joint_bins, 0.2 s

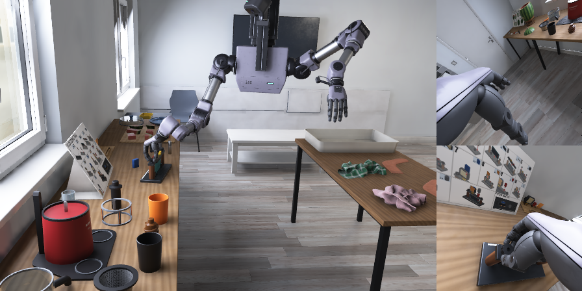R joints 25 15 68 -23 -102 101, 484 -508 121, 1 -1 -100, -37 -93 1, 18, tips 13 28 124, 22 61 125, 5 61 124, -12 43 56, -28 40 51. L joints -25 133 126 52 -26 88, 517 347 406, 0 0 -100, -100 0 0, 96, tips 15 12 123, 26 -105 124, 5 -106 125, -16 -106 122, -40 -102 103. Torso joints 774. Base. Camera 2255 115 743, -95 -15 -28, -16 99 3

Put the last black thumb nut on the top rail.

163 129 74 147 105 202 8 128 128 128 128 128 128 128 128 128 128 128 128 128 128 128 128 128 128 128 128 128 255 128 128 128 128 128 128 128 128 128 128 128 128 128 128 128 128 128 128 128
